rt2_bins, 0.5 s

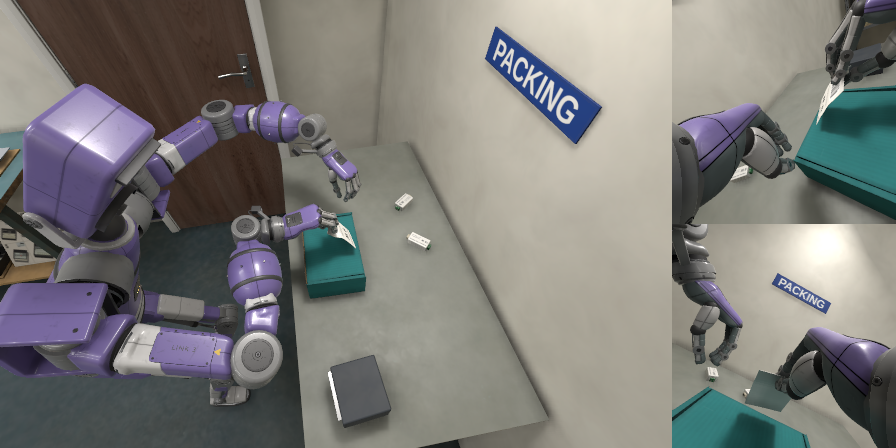R 561 73 198, 69 16 -71, 72 -1 70, 0, tips 15 40 123, 21 49 125, 4 53 124, -12 49 121. L 617 208 156, 0 -18 -98, -72 68 -12, 12, tips 15 -33 124, 21 -60 126, 4 -61 126, -13 -61 122. Base. Camera 521 -446 848, 7 62 -78, 99 -15 -4

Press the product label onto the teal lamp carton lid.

0 119 129 106 128 128 128 255 129 128 129 128 128 128 128 127 127 128 128 128 126 115 125 128 128 128 223 128 128 128 128 128 128 128 128 128 128 128 128 128 128 128
